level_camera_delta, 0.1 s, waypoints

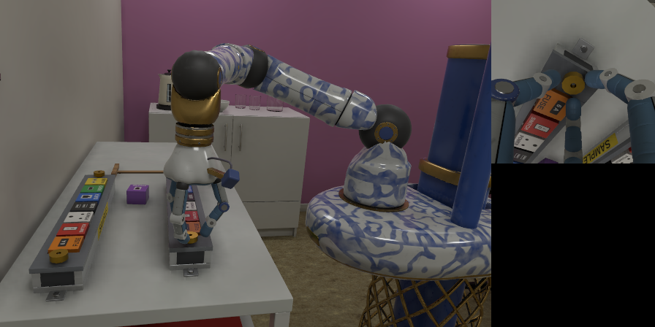R -74 287 582, -1 100 0, -97 -1 -24, 30, tips 0 -24 147, 20 12 146, -20 12 147. Base. Camera 1214, 2 28 96, 100 -6 0

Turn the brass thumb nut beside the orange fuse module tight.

R501501500501465500501t500500500i500500500m500500500 B500500500
